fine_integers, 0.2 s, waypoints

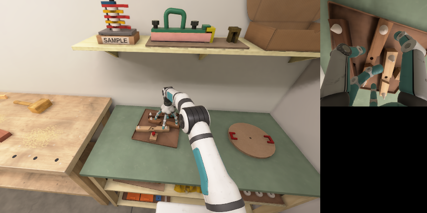R 752 193 90, 0 -1 -100, -67 74 0, 158, tips 0 -44 146, 80 -26 147, 74 101 122, -55 75 146, 13 4 122. Base. Camera 29 195 830, 76 6 -65, 8 -100 0
75231,19280,8981,11328,-29274,73,15810,0,-4448,14646,7985,-2584,14676,7396,10118,12230,-5452,7451,14583,1304,396,12230,0,0,0

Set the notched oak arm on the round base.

74825,19022,6567,11321,-29261,69,15765,0,-4466,14648,8060,-2611,14685,7353,10070,12299,-5481,7474,14568,1373,385,12231,-5,-1,0
